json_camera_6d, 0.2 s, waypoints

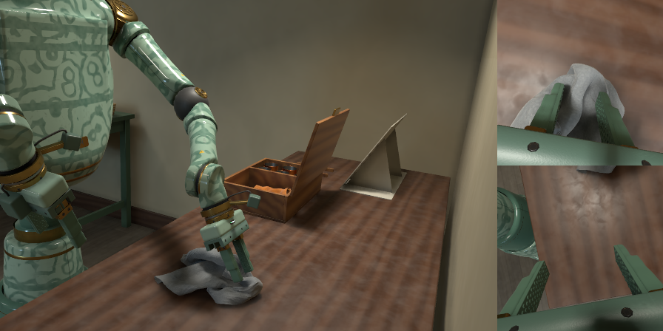R -312 109 701, 12 76 63, 89 20 -42, 78. L -14 225 909, 37 93 3, -45 20 -87, 39. Base. Camera 516, 7 -96 -28
{"right": {"position": [-0.312, 0.109, 0.701], "rotation": [0.445, -0.613, 0.653, 0.887, 0.201, -0.415], "gripper": 0.078}, "left": {"position": [-0.014, 0.225, 0.909], "rotation": [0.812, -0.314, -0.492, -0.448, 0.205, -0.870], "gripper": 0.039}, "base": [0.000, 0.000, 0.000]}

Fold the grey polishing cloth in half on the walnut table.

{"right": {"position": [-0.312, 0.109, 0.701], "rotation": [0.445, -0.612, 0.654, 0.887, 0.201, -0.415], "gripper": 0.078}, "left": {"position": [-0.024, 0.194, 0.912], "rotation": [0.836, -0.310, -0.453, -0.408, 0.201, -0.891], "gripper": 0.039}, "base": [0.000, 0.000, 0.000]}
